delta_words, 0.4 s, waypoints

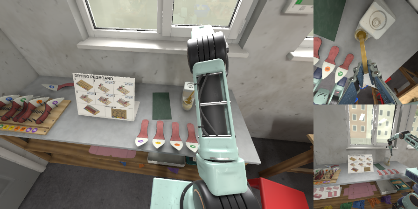R 256 514 603, 19 96 -20, 75 0 66, 13. Base. Head 6 49. Camera 762, 0 75 66, 100 0 0

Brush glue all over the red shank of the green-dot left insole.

R left 1 up 5 away 2 tipaway 0 close 3 B500500500 E499500
